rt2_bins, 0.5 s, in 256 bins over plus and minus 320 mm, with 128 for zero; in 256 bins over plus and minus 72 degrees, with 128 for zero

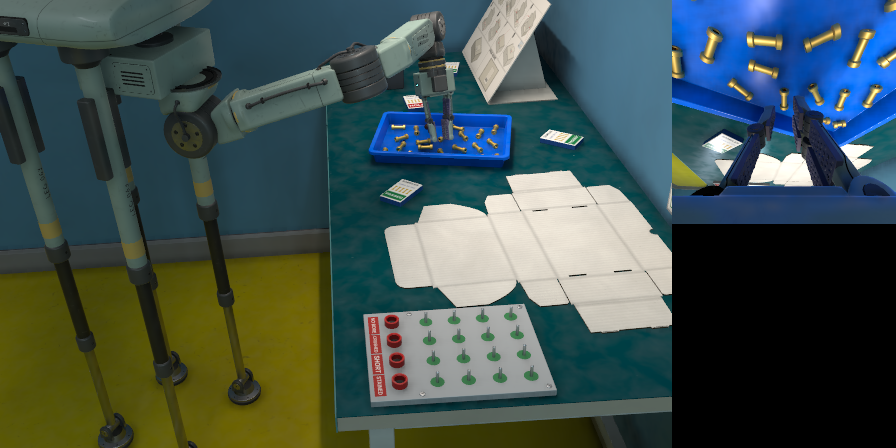R 632 390 60, 22 -27 -94, 79 62 0, 22. Base. Camera 1121 -1182 839, -38 76 -53, 91 41 -7

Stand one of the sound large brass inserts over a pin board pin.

0 128 129 124 128 128 128 207 128 128 128
